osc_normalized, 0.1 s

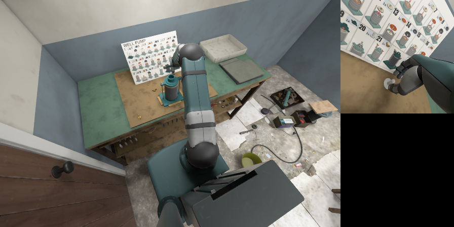R 733 -210 65, 0 0 -100, 95 -32 0, 27, tips 15 26 124, 21 68 125, 5 68 125. Base. Head -24 60. Camera 1 145 797, 46 -21 -86, -41 -91 0

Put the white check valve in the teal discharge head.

[0.000, 0.000, -0.022, 0.000, 0.000, 0.000, 0.66, 0.000, 0.008, 0.000, 0.000, -0.007, 0.000, 0.000, 0.000, 0.000, 0.000, 0.000, 0.000, 0.000, 0.000]
